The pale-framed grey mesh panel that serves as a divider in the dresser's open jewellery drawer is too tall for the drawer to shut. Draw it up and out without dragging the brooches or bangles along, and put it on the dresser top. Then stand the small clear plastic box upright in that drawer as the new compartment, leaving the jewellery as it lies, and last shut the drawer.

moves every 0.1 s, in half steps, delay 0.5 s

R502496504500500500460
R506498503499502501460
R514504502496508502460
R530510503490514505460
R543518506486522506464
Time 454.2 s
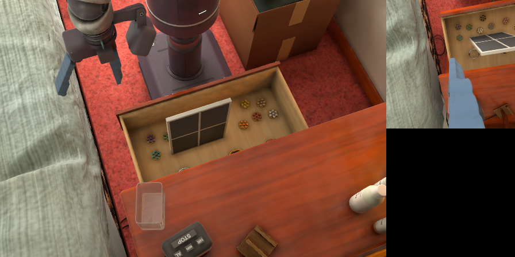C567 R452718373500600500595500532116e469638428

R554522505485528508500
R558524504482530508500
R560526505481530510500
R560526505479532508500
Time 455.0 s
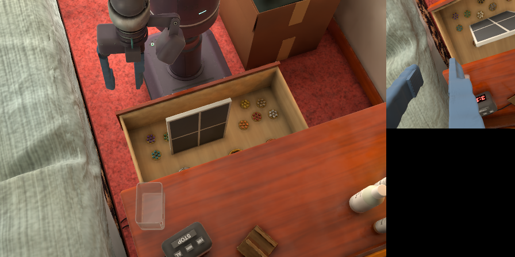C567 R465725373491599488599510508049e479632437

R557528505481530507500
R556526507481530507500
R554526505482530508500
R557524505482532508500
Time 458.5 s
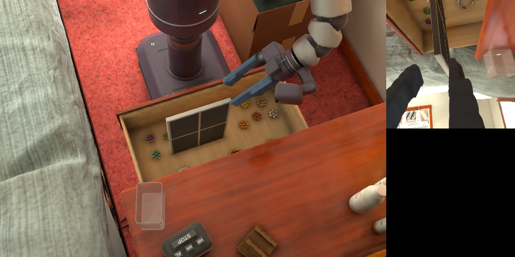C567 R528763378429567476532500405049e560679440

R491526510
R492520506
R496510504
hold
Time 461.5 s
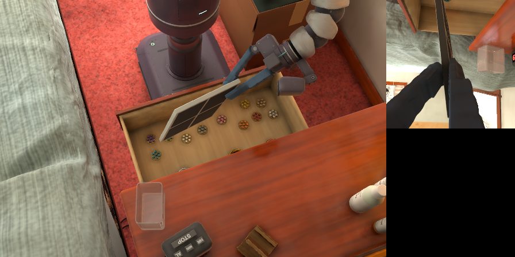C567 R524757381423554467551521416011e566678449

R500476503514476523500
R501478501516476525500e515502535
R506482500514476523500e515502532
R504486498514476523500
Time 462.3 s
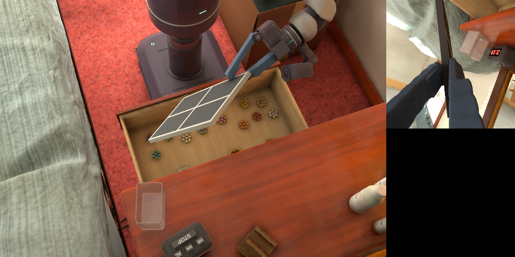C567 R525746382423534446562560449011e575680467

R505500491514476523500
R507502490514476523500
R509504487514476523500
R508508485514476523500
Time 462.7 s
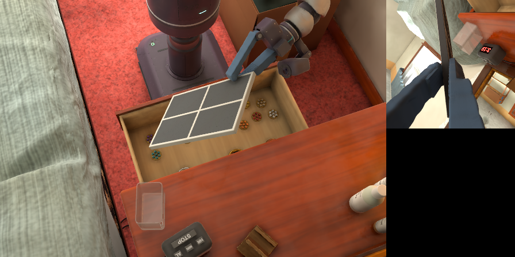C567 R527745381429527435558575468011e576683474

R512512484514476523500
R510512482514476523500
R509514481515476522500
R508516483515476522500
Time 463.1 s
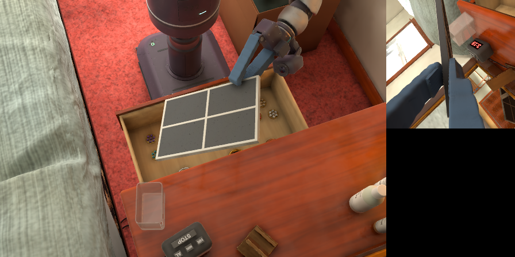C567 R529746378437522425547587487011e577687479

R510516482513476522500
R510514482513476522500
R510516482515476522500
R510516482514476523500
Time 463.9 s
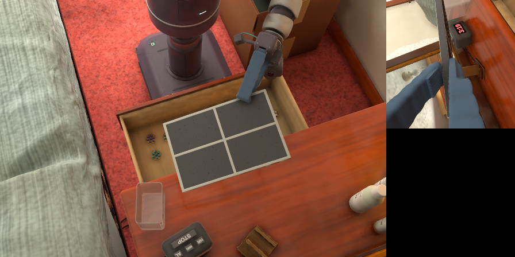C567 R534754369461522411513597518011e574699485

R513534479512480519500
R509538481508486512500
R505532488
R503518494
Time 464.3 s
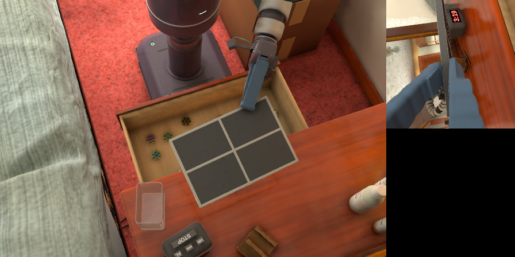C567 R537758365474526407490595529011e572701483

R501502499
hold
hold
hold
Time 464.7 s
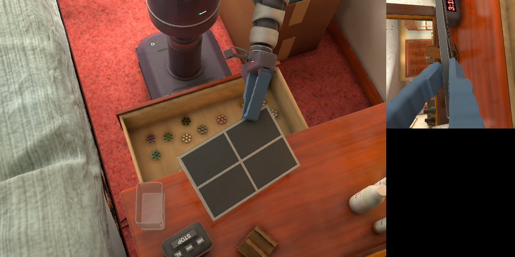C567 R539766361480529406478592533011e570704476

hold
R497494500
Re505462461
hold
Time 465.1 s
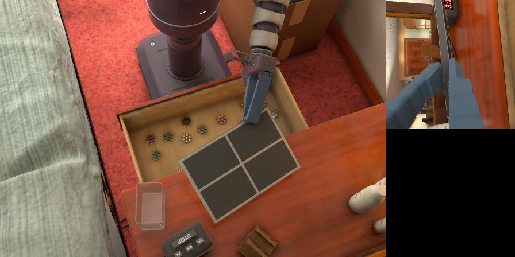C567 R539767361481530406479592533011e570705476

hold
R503510494e502496477
R505526486e501496450
R506542478500498497500e498498431
R507548477
R504546487
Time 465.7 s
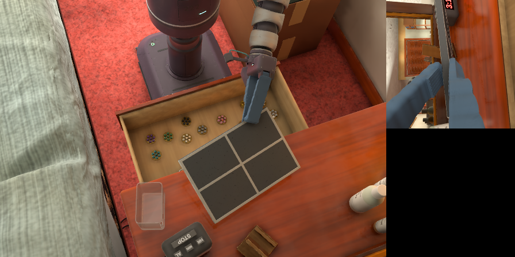C567 R539767361480529406479592533011e570704476

R501542499501498499540
R498546509501496499540
R492554512501498501540
R491554510500500500529e497542479
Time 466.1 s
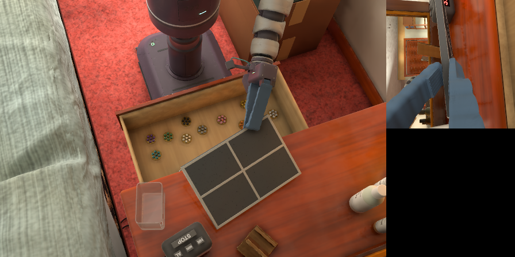C567 R541774357481530406479592533011e570703466

R491554510
R491548510
R495534509
R498524514506498503500
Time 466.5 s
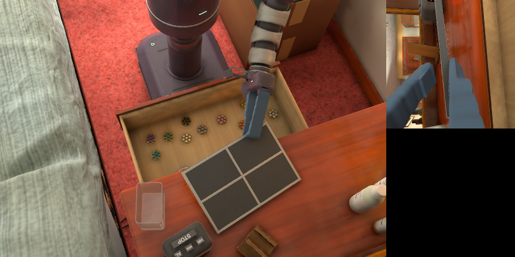C567 R541784357482529406479592533035e570711461

R500516521509498505500
R503502535516500509500
R506494548523502513500
R504490544521502513500
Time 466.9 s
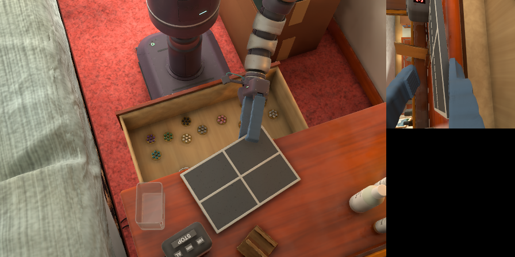C567 R539796359481529406479592533055e569722456

R502492531513502509500
R501496517507502504500
hold
hold
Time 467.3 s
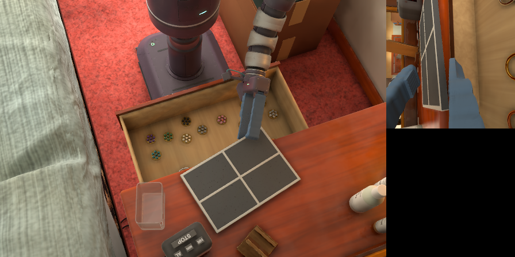C567 R540798366480538410473586542055e572718462

hold
R493490499501502496540
R484482497501506490540
R470470492502514483540
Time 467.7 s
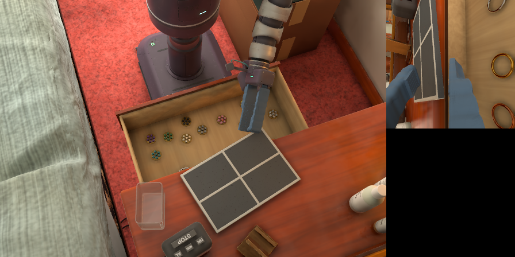C567 R541798370478543412470582548055e574714466

R461464487504520477532
R457458483503522473500
R454460480504522471500
R453458474503524470500
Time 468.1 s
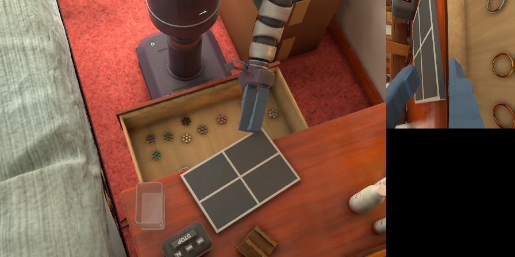C567 R540797369478544413472583549060e573713466

R453462474504524471500
R456462468503524470500
R458466466504522471500
R458470463504522471500
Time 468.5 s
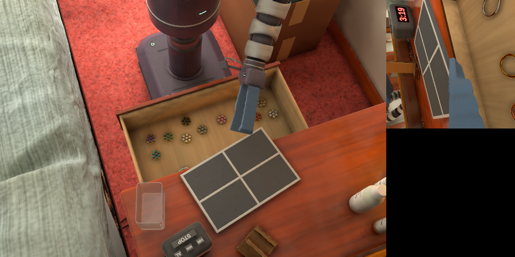C567 R531788365474551418498585553100e567701462

R461470460503522470500e425434431
R461470457503524470500e415432424
R461472454503522470500
R463472451503522470500
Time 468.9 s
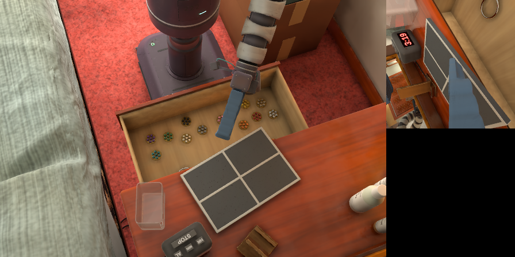C567 R521781359471559425525580554100e557688452

R465472452503522470500e403458440
R465474452503522470500e408468450
R466468448501520472500e410476457
R463470451501522472500e411486461
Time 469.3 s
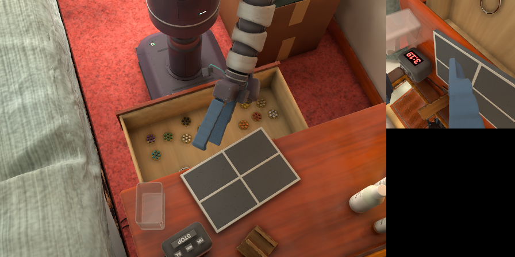C567 R513776349472568432551570549100e539673436

R465468450501522472500e423492469
R466470451501522472500e432500474
R467468449500522473500
R468472452500522473500
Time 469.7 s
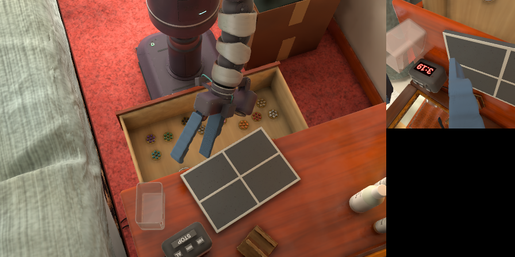C567 R504771338477576439573555540100e517665424

R466476457500522473500
R462480461501524474500
R463482467501524474500
R466486472500524476500
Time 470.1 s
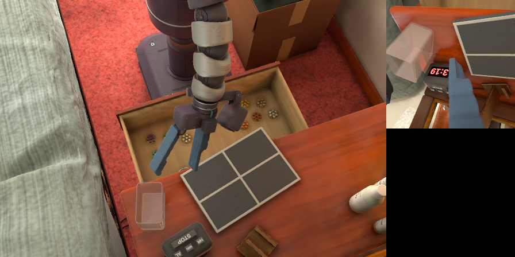C567 R497766329484581444588538529100e503664419

R469492480500522479500
R479492487501516484500
R485494492501510490500
R494498497500504494500
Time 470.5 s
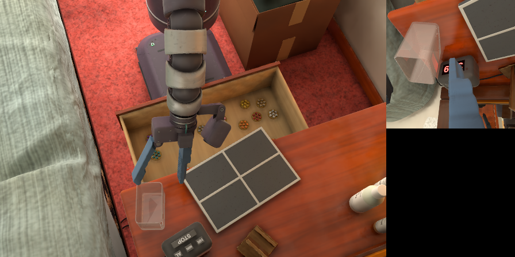C567 R487761319494586449598514512100e493670414

hold
hold
hold
R501494501
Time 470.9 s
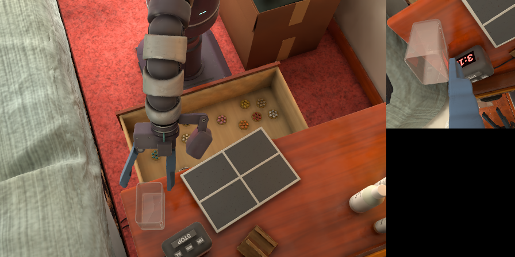C567 R481761316499587451600500500100e490674411

hold
R503494503
R504496504
hold
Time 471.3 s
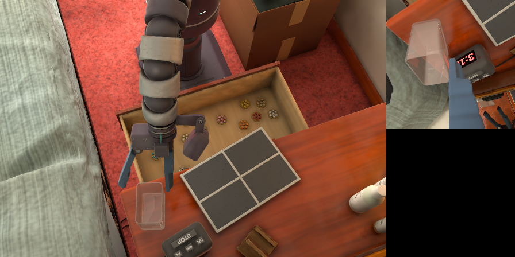C567 R481761316500587450600499499100e489675411

hold
hold
R498504496
R497516489499498501500
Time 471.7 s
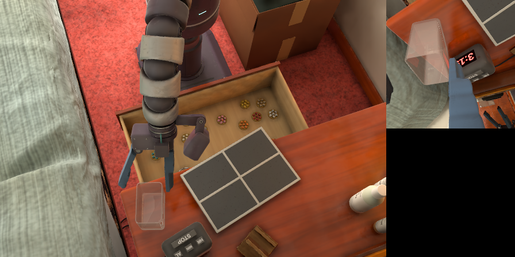C567 R481761316500587450600499499100e489674411

R493534478
R490544472499498501500
R489546474
R492532479
R489522488
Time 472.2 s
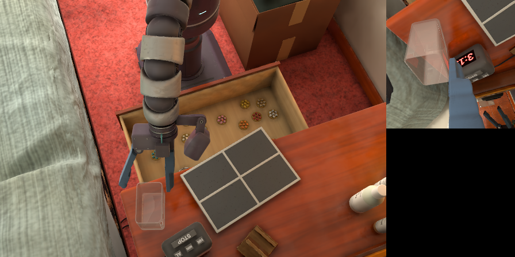C567 R481762315500587450600500499100e490676409

R494516492
R496508496
hold
R501496501
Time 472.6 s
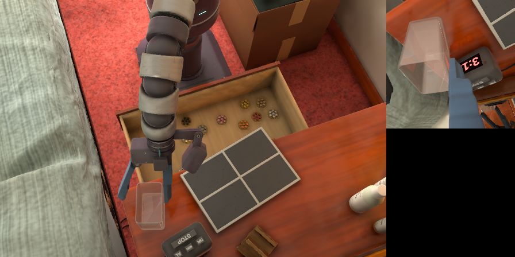C567 R479770309500587450600500501100e490685404

R503496503500500500468
hold
hold
hold
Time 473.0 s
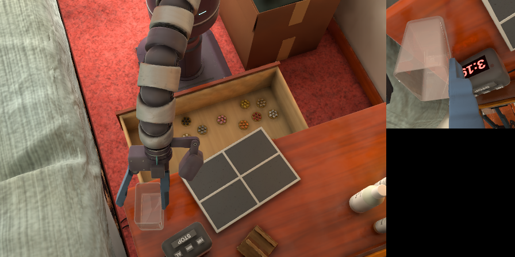C567 R478775307500587450600500501100e490690402

hold
hold
R500496503500500500494
hold
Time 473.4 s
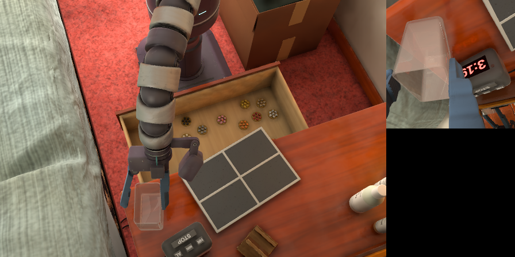C567 R478775307500587450600500501074e490690402

hold
hold
hold
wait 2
R503498503
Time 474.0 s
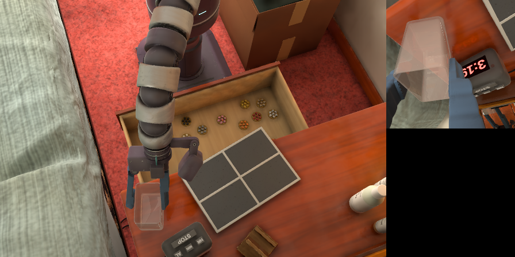C567 R478775307500587450600500501073e489690402

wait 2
R500482503
R503466505500498500500
R514444523500496500500
R525436544499494501500
R536452565500492500500e500438554
R541480574503490500500
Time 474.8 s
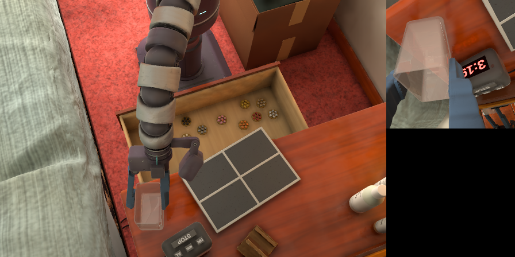C567 R478775307500587450600500501073e490690402

R544496580503490500500
R549498584503488500500
R550496588503488500500
R549496589504488498500
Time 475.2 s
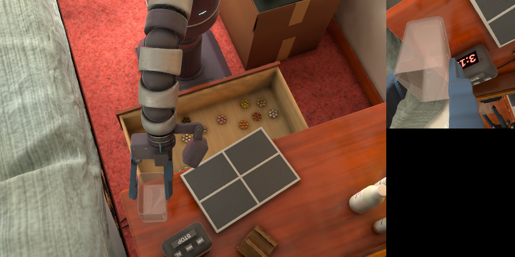C567 R483764315502586449600500505073e489676411

R549496592503486497500
R548498594503486497500
R552498595503486497500
R556500593504486498500
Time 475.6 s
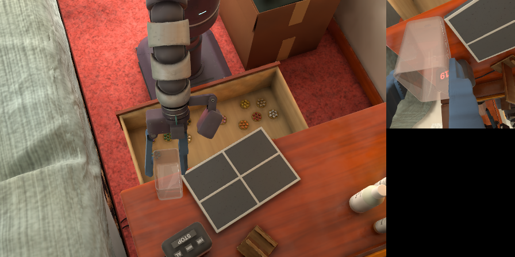C567 R493763332505586449599502513073e483666423

R556504588504488498500
R557514583503490497500
R551520575504490498500
R538516553
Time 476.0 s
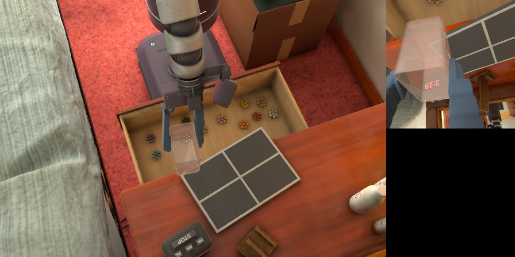C567 R505764352510586450597502522073e483656433

R526512531501496499500
R511506515
hold
hold
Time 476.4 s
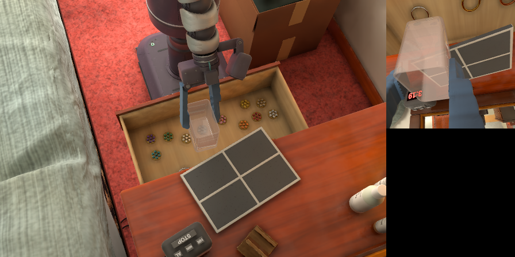C567 R516766367514586451596501529073e491652439

hold
R500498503
hold
R500498503
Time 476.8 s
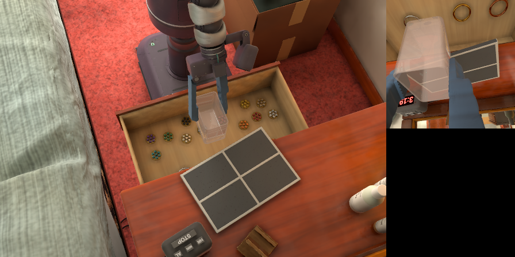C567 R520769373516586452595501532073e497651442

R500498503
hold
hold
R500510503
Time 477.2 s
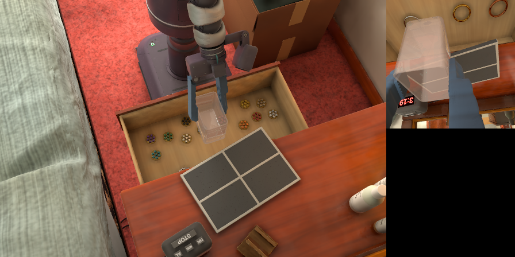C567 R520769373516587452595501532073e497651441

R501528501
R501552501500500500500
R501572501500500500500
R499586501501502499500
R501596501
R501594499500500500500
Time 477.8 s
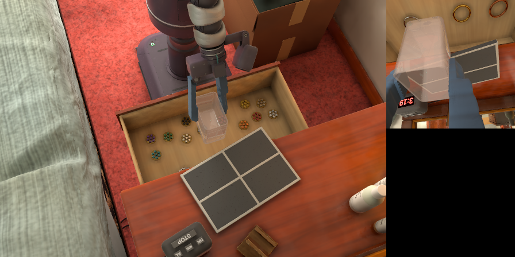C567 R520771374515587453595500532073e499653440

R501594499501500501500
R504580493
R505566486
R506552484
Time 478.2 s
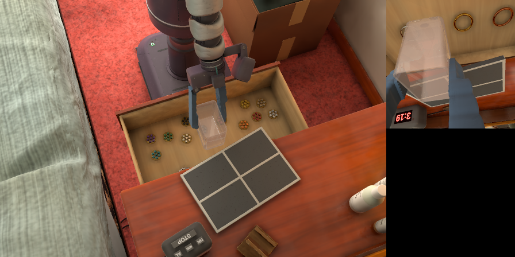C567 R521786373516587454595500532073e505663433

R506542484
R502530491
R500526497
R499522501
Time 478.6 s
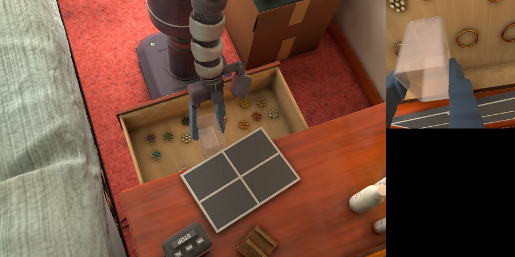C567 R522806372516588455595499532073e513680425

R499518501
R500508500
hold
R501498501
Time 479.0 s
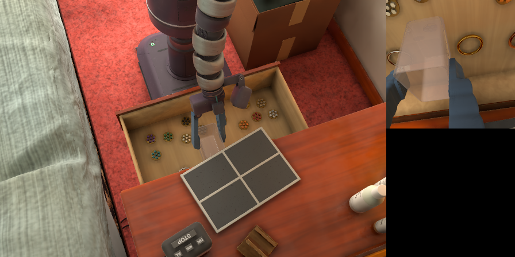C567 R523817369516588455595499532073e517691421

hold
R500498503501500499531
hold
R501498501
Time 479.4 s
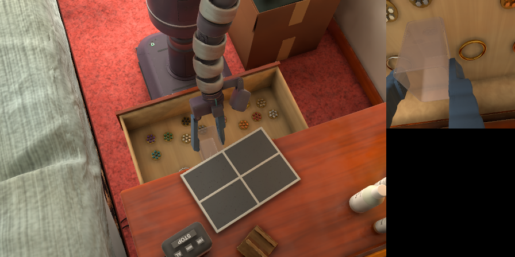C567 R523821369516588454595499532073e518696420

hold
hold
hold
R500494503
